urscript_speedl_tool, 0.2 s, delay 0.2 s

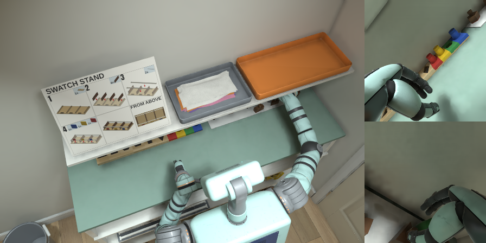R 435 1355 1001, 0 99 14, -4 -14 99, 40, tips 12 13 104, 17 65 105, 3 65 105. L -67 1347 569, -8 97 23, 34 24 -91, 18, tips 13 -24 104, 18 -54 105, 3 -55 105. Base. Camera 1449, -3 85 53, 100 4 0

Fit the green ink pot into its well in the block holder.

speedl(in_tool([0.003, 0.000, -0.002, 0.00, 0.00, 0.00]), a=5) # right
rq_move(130) # right
set_thumb([0.000, 0.000, 0.000]) # right
set_index([0.000, 0.000, 0.000]) # right
set_middle([0.000, 0.000, 0.000]) # right
speedl(in_tool([-0.004, 0.000, 0.000, 0.00, 0.00, 0.00]), a=5) # left
rq_move(198) # left
set_thumb([0.000, 0.000, 0.000]) # left
set_index([0.000, 0.000, 0.000]) # left
set_middle([0.000, 0.000, 0.000]) # left
set_base([0.000, -0.098, 0.00])
